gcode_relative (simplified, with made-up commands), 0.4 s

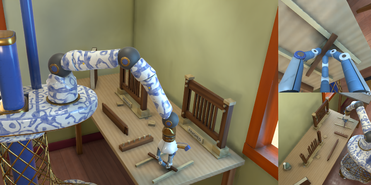R 492 -306 722, 1 1 -100, -89 -46 -2, 9, tips 0 -19 147, 7 6 145, -7 7 145. Base. Camera -12 -1296 1635, 30 85 -44, 95 -32 4

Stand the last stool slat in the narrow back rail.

G91 G1 X0.6 Y0.5 Z11.4 A0.0 B-0.2 C0.0 S0.0
M100 (index) -1.4 0.3 -0.7
M100 (middle) 2.0 0.3 -1.1
